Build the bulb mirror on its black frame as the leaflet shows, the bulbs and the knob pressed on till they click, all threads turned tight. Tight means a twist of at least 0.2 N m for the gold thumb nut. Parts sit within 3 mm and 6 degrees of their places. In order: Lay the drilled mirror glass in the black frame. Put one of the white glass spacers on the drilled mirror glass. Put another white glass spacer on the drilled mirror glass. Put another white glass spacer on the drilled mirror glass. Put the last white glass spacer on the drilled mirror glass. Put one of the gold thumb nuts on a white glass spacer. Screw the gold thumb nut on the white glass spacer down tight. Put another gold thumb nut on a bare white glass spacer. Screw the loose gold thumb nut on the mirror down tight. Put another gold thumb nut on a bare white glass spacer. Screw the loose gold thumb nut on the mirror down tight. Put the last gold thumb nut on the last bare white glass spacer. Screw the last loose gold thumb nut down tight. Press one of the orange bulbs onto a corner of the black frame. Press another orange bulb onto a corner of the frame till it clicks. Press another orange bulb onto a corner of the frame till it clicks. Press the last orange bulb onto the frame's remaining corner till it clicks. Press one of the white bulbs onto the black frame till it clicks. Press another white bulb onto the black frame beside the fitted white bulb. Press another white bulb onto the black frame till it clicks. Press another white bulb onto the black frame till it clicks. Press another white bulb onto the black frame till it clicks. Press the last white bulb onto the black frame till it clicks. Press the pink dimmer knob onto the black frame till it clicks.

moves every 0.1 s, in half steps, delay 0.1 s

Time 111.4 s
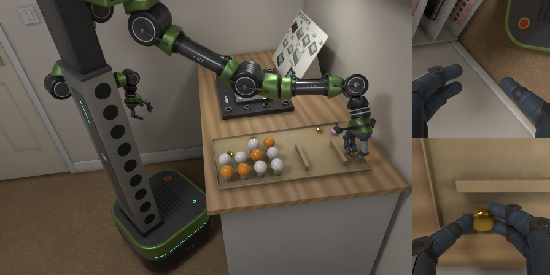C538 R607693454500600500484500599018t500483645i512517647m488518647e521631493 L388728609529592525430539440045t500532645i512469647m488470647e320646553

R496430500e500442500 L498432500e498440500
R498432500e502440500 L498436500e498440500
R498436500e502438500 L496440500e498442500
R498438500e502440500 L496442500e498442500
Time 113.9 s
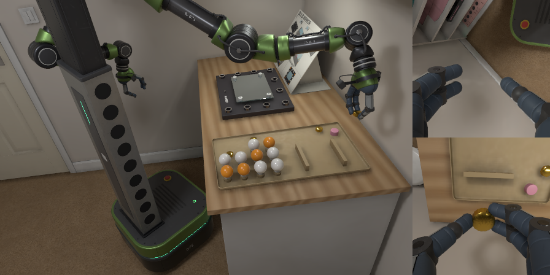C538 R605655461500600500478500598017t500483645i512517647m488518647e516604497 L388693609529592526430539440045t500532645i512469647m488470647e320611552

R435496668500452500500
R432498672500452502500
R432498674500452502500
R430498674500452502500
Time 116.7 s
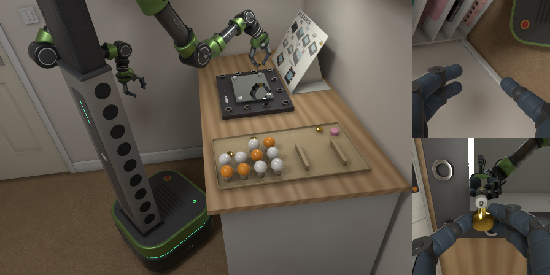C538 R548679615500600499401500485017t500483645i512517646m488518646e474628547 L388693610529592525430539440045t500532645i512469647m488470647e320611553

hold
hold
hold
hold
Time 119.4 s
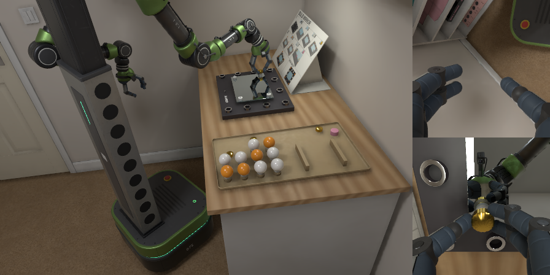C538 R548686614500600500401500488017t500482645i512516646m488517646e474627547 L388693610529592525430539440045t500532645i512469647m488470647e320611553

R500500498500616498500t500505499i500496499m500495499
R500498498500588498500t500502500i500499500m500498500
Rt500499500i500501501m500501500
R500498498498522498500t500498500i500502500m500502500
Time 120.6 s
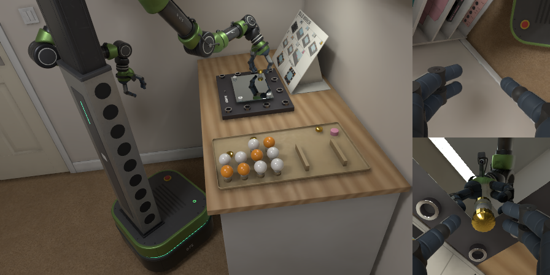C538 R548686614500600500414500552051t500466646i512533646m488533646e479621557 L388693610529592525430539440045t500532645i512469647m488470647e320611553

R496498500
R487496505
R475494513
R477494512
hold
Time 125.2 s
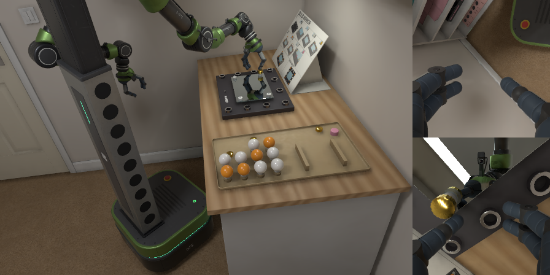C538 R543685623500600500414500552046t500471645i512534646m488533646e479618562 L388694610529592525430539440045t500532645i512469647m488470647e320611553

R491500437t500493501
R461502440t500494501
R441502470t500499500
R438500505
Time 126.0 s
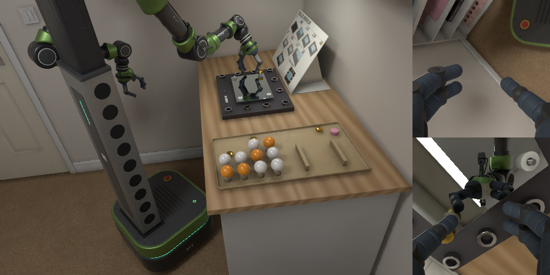C538 R535686619500600500415500553051t500465645i512534646m488533646e473624556 L388693609530592526430539440045t500532645i512469647m488470647e320611553

R557498522
R559500490t500499500
R544498461t500497500
R526498443t500495501
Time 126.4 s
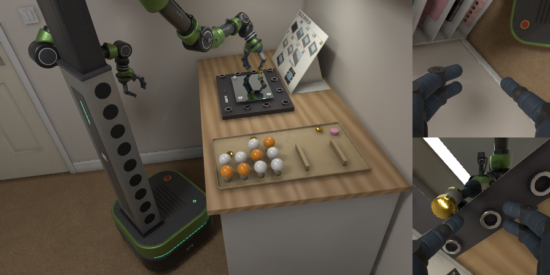C538 R543685624500600500414500552046t500471645i512534646m488533646e478618562 L388694610529592525430539440045t500532645i512469647m488470647e320611553

R508500447t500493501
R500502458t500494501
hold
hold
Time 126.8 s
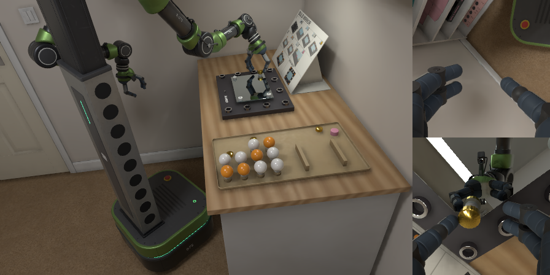C538 R545685616500600500414500552053t500464646i512534646m488533646e478621557 L388693609530592526430539440045t500532645i512469647m488470647e320611553

Rt500501500
Rt500502500
hold
hold
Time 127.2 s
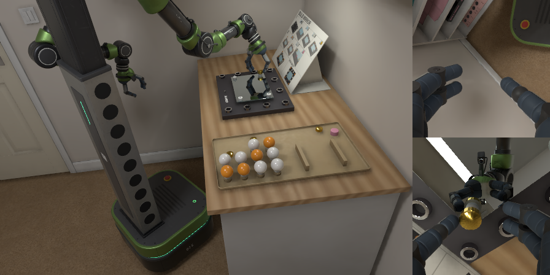C538 R545685616500600500415500552052t500465646i512534646m488533646e478621557 L388693610529592525430539440045t500532645i512469647m488470647e320611553

R478500484
R459504476
R444504488
R441502512
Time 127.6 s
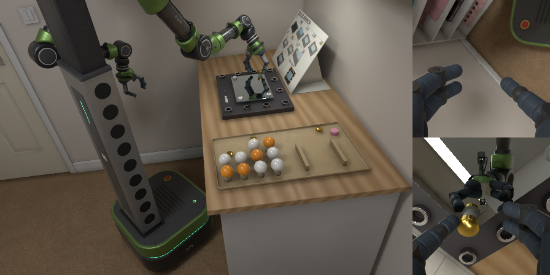C538 R542686614500600500415500552052t500464646i512534646m488533646e476623555 L388693610529592525430539440045t500532645i512469647m488470647e320611553

R456500541
R478498557t500503499
R510498559
R537496548
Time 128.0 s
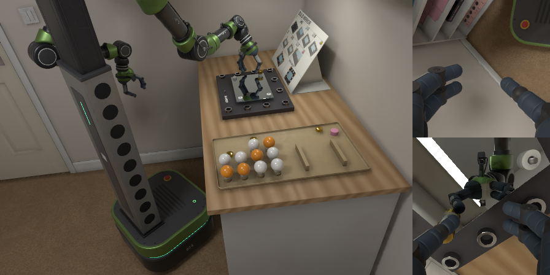C538 R535686619500600500415500552050t500467645i512534646m488533646e473624556 L388693609530592526430539440045t500532645i512469647m488470647e320611553

R554498520
R559500490t500497501
R546500461t500496501
R524498441t500494501
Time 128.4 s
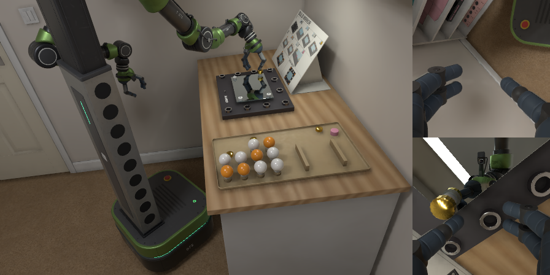C538 R542686624500600500414500552045t500471644i512534646m488533646e478618562 L388694610529592525430539440045t500532645i512469647m488470647e320611553

R491500435t500492501
R461502440t500494501
R443500472
R440498506
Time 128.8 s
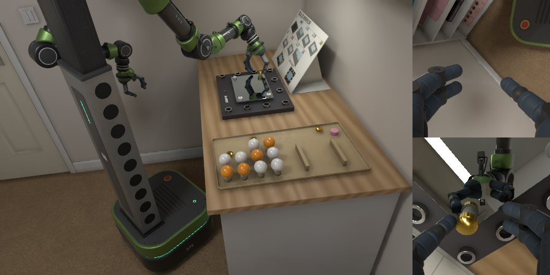C538 R541686614500600500414500552055t500461646i512534646m488533646e474624554 L388693609530592526430539440045t500532645i512469647m488470647e320611553

R456498537t500502500
R478500555t500504500
R510498557t500505500
R540498552t500504500
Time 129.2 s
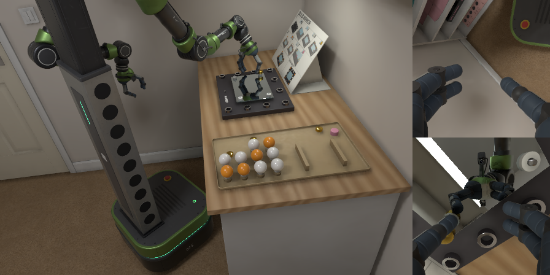C538 R535686620500600500415500553050t500466646i512534646m488533646e473622558 L388693609530592526430539440045t500532645i512469647m488470647e320611553

R563500525
R570500495t500498500
R554498458t500497500
R531498436t500496500
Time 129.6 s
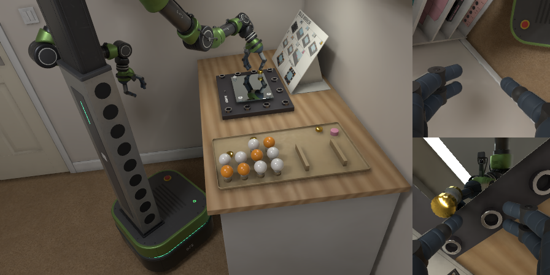C538 R544686624500600500415500552049t500468646i512534646m488533646e479617563 L388694610529592525430539440045t500532645i512469647m488470647e320611553

R510498443
Rt500498500
Rt500499500
Rt500501500
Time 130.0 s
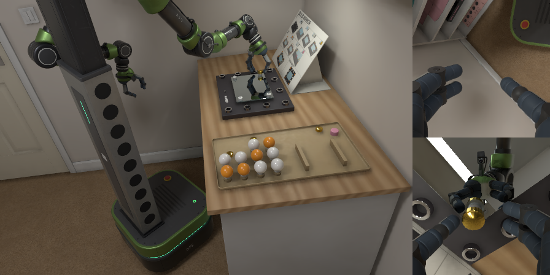C538 R546686616500600500415500552052t500465645i512534646m488533646e478621557 L388693609530592526430539440045t500532645i512469647m488470647e320611553

Rt500501500
hold
R500498498500492500500t500504500i500496500m500496500
R504500496500456500500t500507500i500493500m500494500
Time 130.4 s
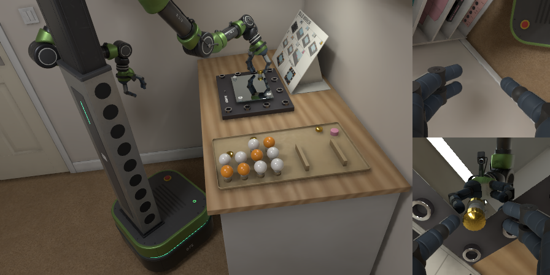C538 R546686616500600500414500552051t500466646i512534646m488533646e478621557 L388693610529592525430539440045t500532645i512469647m488470647e320611553

R507502493500414500500t500504500i500497500m500497500
R511504491500382500500t500503500i500498500m500498500
R513504491500364500500t500505500i500495500m500495500
R512502495502358498500i500495500
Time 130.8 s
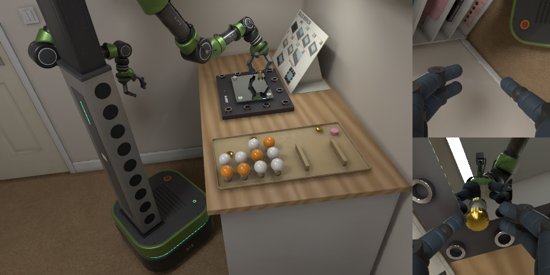C538 R547687615499600499401499510042t500471646i512529647m488529646e476625552 L388693610530592525430539440045t500532645i512469647m488470647e320611553

R508500497504364498500i500495500
R506496499504400496500t500503499i500498500
R504496502504442496500t500507498i500495499m500495499
R502496500t500502500i500499500m500499500
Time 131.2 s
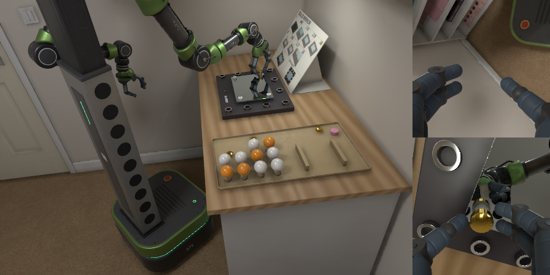C538 R548687615500600499417499444030t500477645i512524646m488524646e474629543 L388693610529592525430539440045t500532645i512469647m488470647e320611553

Rt500505499i500496499m500496499
Rt500497501i500501500m500501500
Rt500497501m500501501
Rt500502501i500497501m500498501
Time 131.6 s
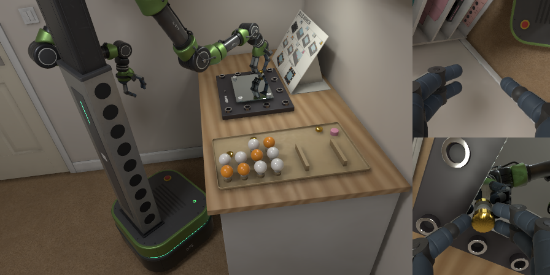C538 R548687615500600500419500441028t500478645i512522646m488522646e474629543 L388693610529592525430539440045t500532645i512469647m488470647e320611553

R500500498500502500500m500496501
R498500498500508500500t500505500m500495500
R498500498500530500500t500505500i500495500m500495500
R498498498500554500500t500501500i500499500m500499500
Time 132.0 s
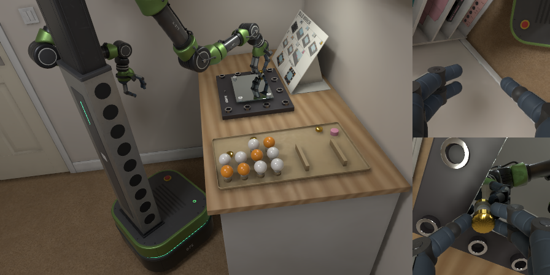C538 R548687615500600500418500443021t500481646i512519647m488520647e474629543 L388693610529592525430539440045t500532645i512469647m488470647e320611553

R498498498500572500500t500509496i500493497m500492497
R500498498500584500500t500516492i500489495m500487495
R500498498500588500500t500522489i500484493m500483493
R500496498500592498500t500523488i500483493m500482493
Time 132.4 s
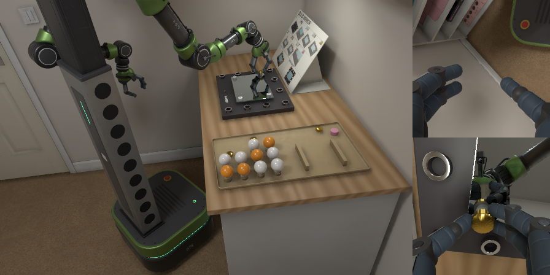C538 R548687614499600500403499477016t500483644i512516646m488517646e474628545 L388693610529592525430539440045t500532645i512469647m488470647e320611553

R498496498500592498500t500525487i500481492m500480491
R498494498500592498500t500527485i500479491m500478490
R498494498500592498500t500525487i500481492m500480491
R498494498500592498500i500481492
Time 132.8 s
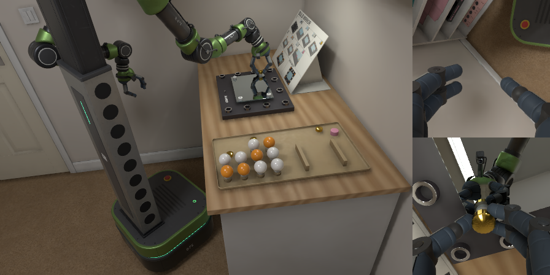C538 R548688614499600500403499526015t500484644i512515645m488516646e476625551 L388693610529592525430539440045t500532645i512469647m488470647e320611553

R498494498498592498500t500527486i500480491m500478491
R498494498498592500500
R498494500498592500500
R498494500500592500500
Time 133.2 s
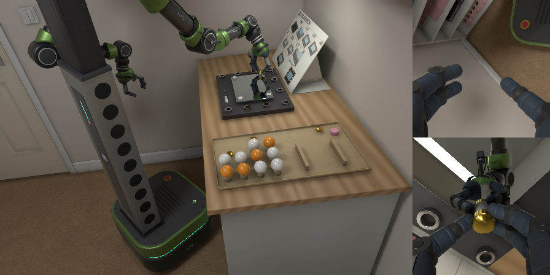C538 R548688614500600500432499574015t500484644i512515645m488516646e483616561 L388693610529592525430539440045t500532645i512469647m488470647e320611553

R498494500500592500500
R500494498500588500500
R500494498498564500500
R500494500498538500500
